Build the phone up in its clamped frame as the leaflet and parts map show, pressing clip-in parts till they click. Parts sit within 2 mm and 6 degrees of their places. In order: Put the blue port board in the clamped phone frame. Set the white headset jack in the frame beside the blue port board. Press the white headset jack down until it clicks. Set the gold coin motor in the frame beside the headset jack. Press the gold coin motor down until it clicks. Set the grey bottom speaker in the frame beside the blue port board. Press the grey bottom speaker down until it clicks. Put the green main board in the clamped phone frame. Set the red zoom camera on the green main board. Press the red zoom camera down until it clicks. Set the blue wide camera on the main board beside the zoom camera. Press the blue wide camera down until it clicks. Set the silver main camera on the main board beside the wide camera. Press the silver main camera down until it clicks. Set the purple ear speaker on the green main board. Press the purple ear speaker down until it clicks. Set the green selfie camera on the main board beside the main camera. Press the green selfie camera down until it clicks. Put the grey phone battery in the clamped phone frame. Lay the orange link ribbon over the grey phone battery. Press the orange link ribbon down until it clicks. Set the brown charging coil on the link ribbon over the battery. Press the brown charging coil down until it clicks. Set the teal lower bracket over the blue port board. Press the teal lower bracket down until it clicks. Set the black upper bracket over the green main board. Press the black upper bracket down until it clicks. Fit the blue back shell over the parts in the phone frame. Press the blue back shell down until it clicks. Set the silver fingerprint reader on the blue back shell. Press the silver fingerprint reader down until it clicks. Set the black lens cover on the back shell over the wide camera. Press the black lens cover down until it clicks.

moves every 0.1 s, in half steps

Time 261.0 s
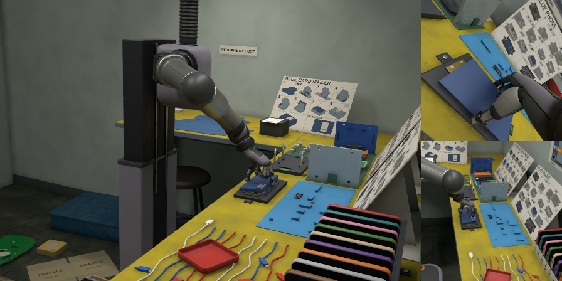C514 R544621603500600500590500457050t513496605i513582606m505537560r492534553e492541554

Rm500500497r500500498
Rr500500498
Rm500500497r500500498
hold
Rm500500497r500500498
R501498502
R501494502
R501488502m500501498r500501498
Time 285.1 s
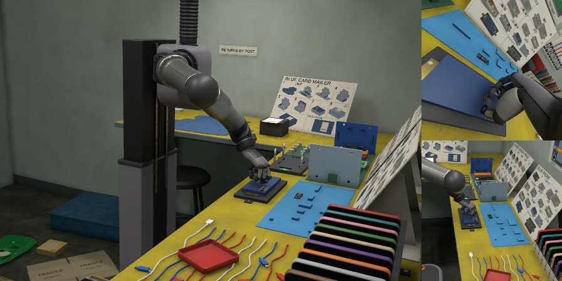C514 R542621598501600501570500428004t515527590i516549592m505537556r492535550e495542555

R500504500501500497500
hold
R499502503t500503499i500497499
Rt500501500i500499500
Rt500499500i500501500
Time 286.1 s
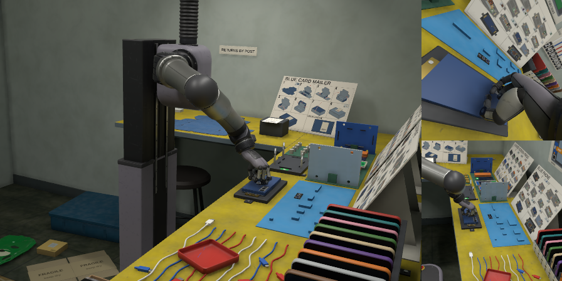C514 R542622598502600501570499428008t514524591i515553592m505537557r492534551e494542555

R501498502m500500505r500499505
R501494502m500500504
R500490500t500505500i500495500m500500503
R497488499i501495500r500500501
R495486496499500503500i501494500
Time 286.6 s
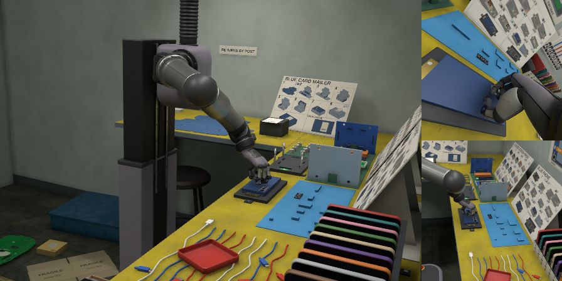C514 R542621597502600501570499428003t514528591i515551592m505536562r492534555e494542555

R494488497i501494500
R495490498499500503500i500494500
Rt500502499i500494499
R500496500t500503500
R500498500498500501500t500504500i500497499
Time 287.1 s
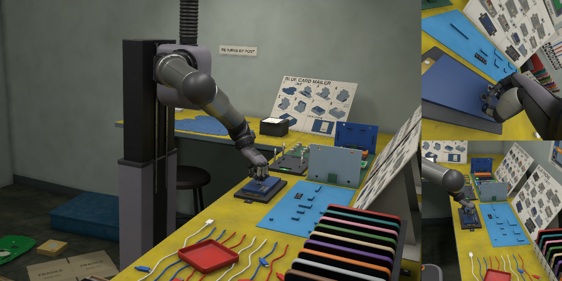C514 R541619597500600501570500428000t514530590i516544592m506536562r492534555e493540554

Rt500504500
Rt500504500i500499500
Rt500500499
Rt501502498i501497498m500500499r500500499
Rm500500498r500500498
Rt501504498i501496497m500500497r500500497
Rt500502499i500497499m500500497
R502500504
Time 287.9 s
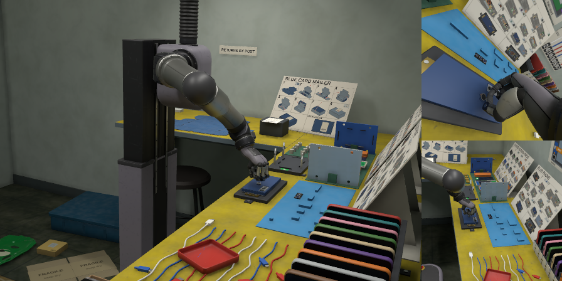C514 R541619596500600500570500428000t515533590i516542591m506537559r492534553e493540554

R504504507t500502499i500498499m500500498r500501499
R504508507r500501499
R504508507
R503508505
R502508504
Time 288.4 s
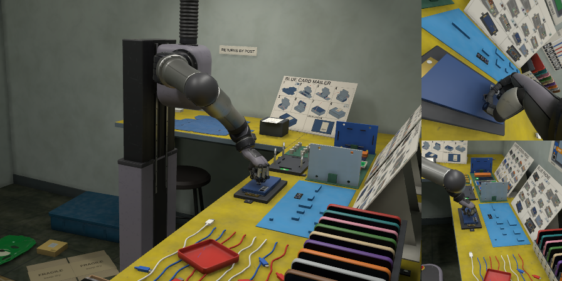C514 R542621597500600500570500428000t514533590i516542591m506537558r492535551e495541555

R501512502
R501516502
R499518503
R499522503t501504499i501497499m500500499r500500499
R498524501m500500498r500501498
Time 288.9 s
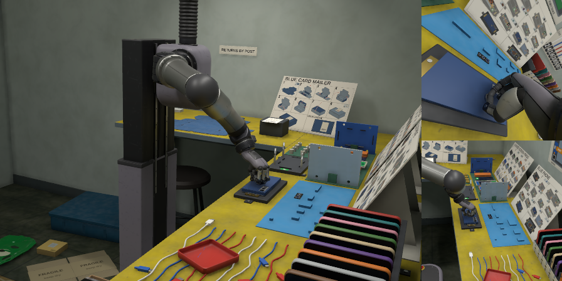C514 R542622597501600500569499428000t514533589i516542590m506537557r492535551e495542555

R499526503
R499526503m500501498r500501498
R499526503
hold
hold
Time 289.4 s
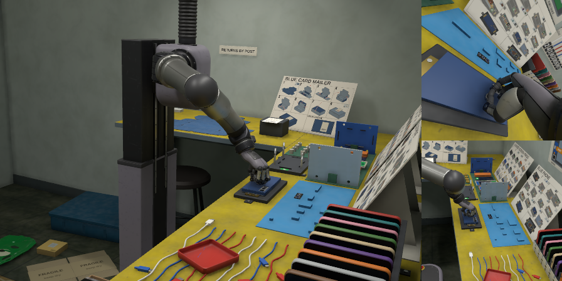C514 R542623597502600500569499428000t514533588i517542589m506538555r492536549e495542555

R499518503t501501501i500499501
R499510503t500490505i498510505m500499503r500499503e497508499
R499496503t499478506i497524506m500499506r500498506
R501482502499502503500t499474506i497530506m500499507r500498506
R511482499499512503500t499473503i496532503
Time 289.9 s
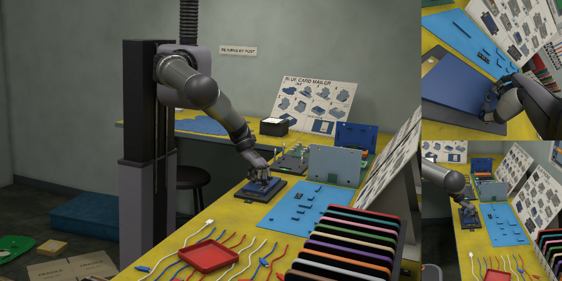C514 R542621597500600500569500428023t513514594i515563595m506536561r492534554e495542555

R524484494500526500500t499486500i496519500r500500502
R549490490500550500500t500495499i498506499
R573494484500574500500t500501500i500498500
R592496481500594500500t500501500e581532555
R603498480500606500500e583538565
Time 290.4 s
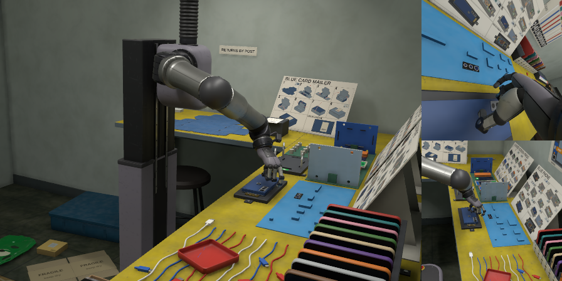C514 R555620594500600500532500405035t513506593i513573594m506536562r492534555e504544560

R603502480500610500500e581542573
R599506482500608500500
R585518485500592500500
R564530489500572500500
R538532491500544500500
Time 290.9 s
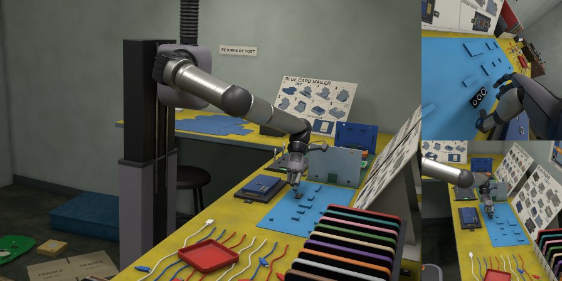C514 R571623590499600500471500404035t513506593i513573594m506536562r492534555e519552576

R520526494499524498500
R508516498
hold
hold
hold
hold
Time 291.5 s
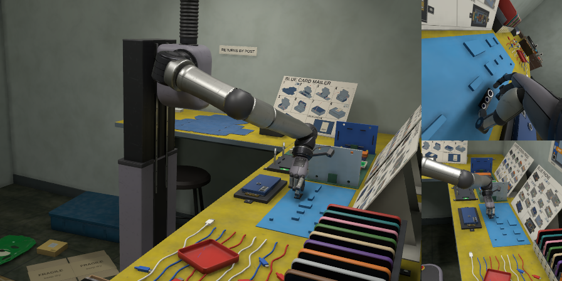C514 R574626590500600500461500408035t513506593i513573594m506536562r492534555e521554580

hold
hold
R498498501
hold
R498498501
R498498501
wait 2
R498502501
R496506500
R496510500
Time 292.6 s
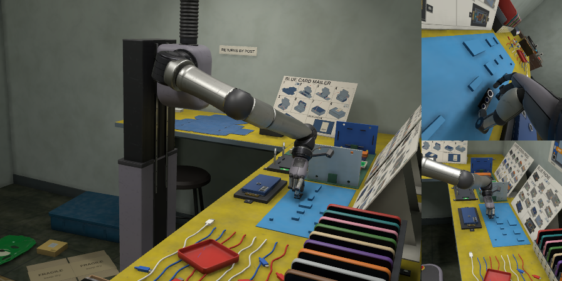C514 R574627589500600500461500408035t513506593i513573594m506536562r492534555e521555579

R498512501
R498510501
R499508503
hold
Rt500506497i500494497
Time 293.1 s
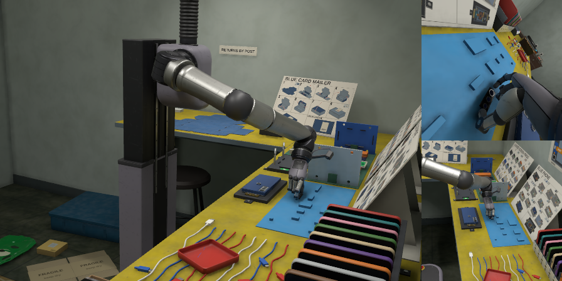C514 R573628589500600500461500408035t513507593i513573594m506536562r492534555e521555580

hold
Ri500494498
Rt500505499i500496500
Rt500501500i500499500
Rt500503500i500496500m500500499r500500498
R500500500t501504500i501496499m500500497
Ri501495499r500500497
Rt501505499m500500497
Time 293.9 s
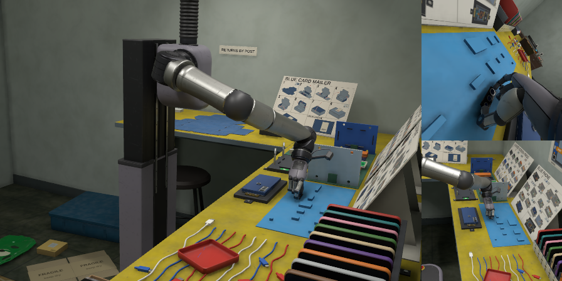C514 R573629589500600500461500408027t513512591i513567591m506536560r492534553e521555580

Rm500500497r500500498
Rr500500498
Rm500500497r500500498
hold
R500494500m500500498r500501498
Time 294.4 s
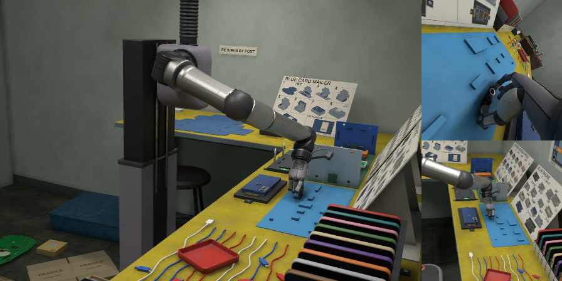C514 R573629589500600500461500408026t513513591i513567591m506536556r492534551e521555580

R498484501
R494466501
R482452500
R454454499500502500500t499504499m500501499r500501499e480458458
R421466496e470448446
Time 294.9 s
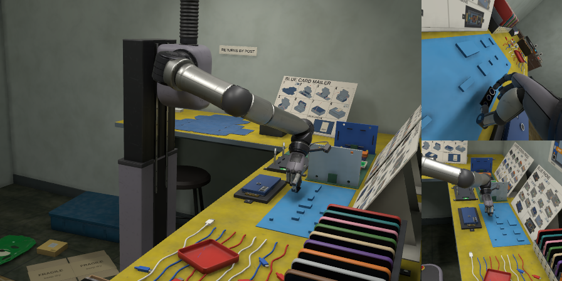C514 R570622589501600500461500408026t514513591i513567592m506537554r492535549e520552576

R391482494500504500500e459438438
R372492492501506502500e451452440
R382498494501506502500e447472446
R403502496501506502500
R441504499
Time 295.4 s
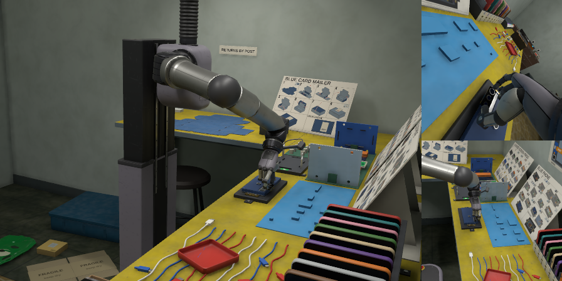C514 R548621588501600500458501409027t513513591i513568592m506537554r492536548e510543565

R469504501
R488502502
hold
hold
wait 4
R500500504494500492500
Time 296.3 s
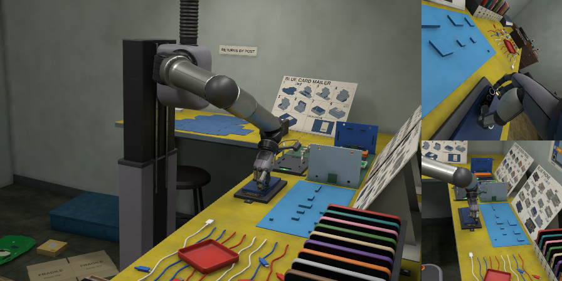C514 R545621587500600500457501410027t513513591i513568592m506537554r492536548e508543563

R498502505487498484500
R497502506487498484500
R496502505490498489500
hold
Rt500503500i500496499
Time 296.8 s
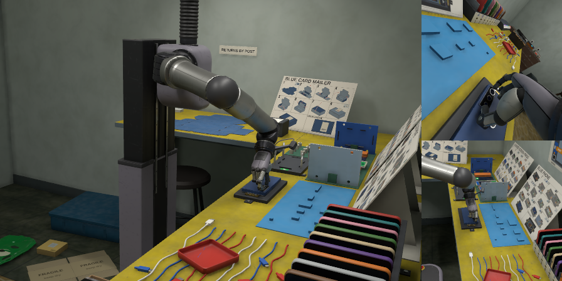C514 R545622588508599494458498409027t513513591i513567592m506537554r492536548e509544564

R499500503499500498500t500501500i500499500
Rt500499500i500501500
Rt499498500i500503500
Rt500496501i500504502
Rt500496502m500500501r500500501
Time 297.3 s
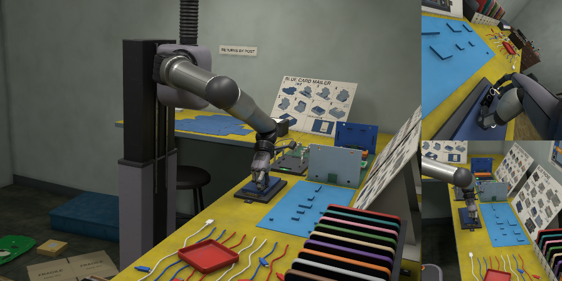C514 R545622588509599494458498409030t513511591i513570592m506537554r492536548e509544564

Ri500501501m500499504r500499504
Rm500499506
R501498502m500500505r500499504
R501494502t499499500i499500500m500500503r500499503
R501490502501500502500t500503498i500496498m500500503r500499503
